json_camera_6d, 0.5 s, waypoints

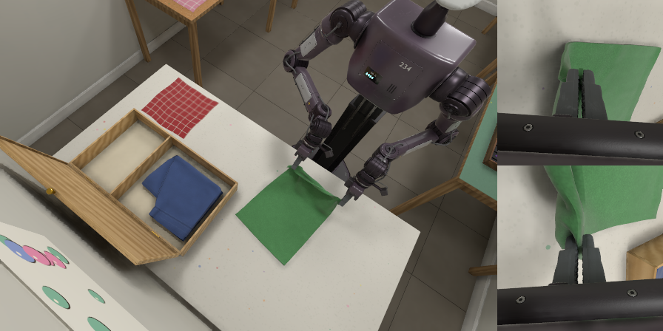R 201 2 1202, -38 71 59, -50 38 -78, 5. L 391 154 1152, -39 71 59, -50 38 -78, 4. Base. Camera 1208, 9 -42 -90
{"right": {"position": [0.201, 0.002, 1.202], "rotation": [0.774, 0.597, -0.211, -0.503, 0.378, -0.778], "gripper": 0.005}, "left": {"position": [0.391, 0.154, 1.152], "rotation": [0.777, 0.595, -0.204, -0.495, 0.379, -0.782], "gripper": 0.004}, "base": [0.000, 0.000, 0.000]}

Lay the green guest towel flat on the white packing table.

{"right": {"position": [0.250, -0.021, 1.294], "rotation": [0.760, 0.612, -0.217, -0.518, 0.369, -0.772], "gripper": 0.002}, "left": {"position": [0.435, 0.135, 1.242], "rotation": [0.754, 0.621, -0.213, -0.517, 0.362, -0.776], "gripper": 0.002}, "base": [0.000, 0.000, 0.000]}
